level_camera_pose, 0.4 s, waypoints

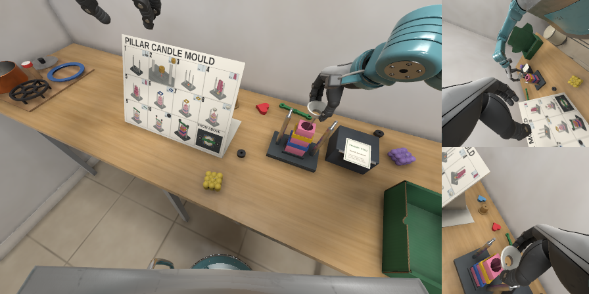R 250 312 347, 3 100 -1, 3 1 100, 50, tips 15 14 124, 21 79 125, 4 79 125. L -141 102 310, 4 89 46, -99 0 10, 54, tips 15 -12 124, 21 -81 125, 4 -82 125. Base. Head 2 54. Camera 521, 0 81 58, 100 0 0
R562578337503600499503501600050t500500500i500500500m500500500 L465525327504589546401500510054t500500500i500500500m500500500 B500500500 E500500

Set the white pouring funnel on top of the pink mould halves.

R562587337503600499503501600036t500513498i500494500m500495499 L465525328504588547400500509054
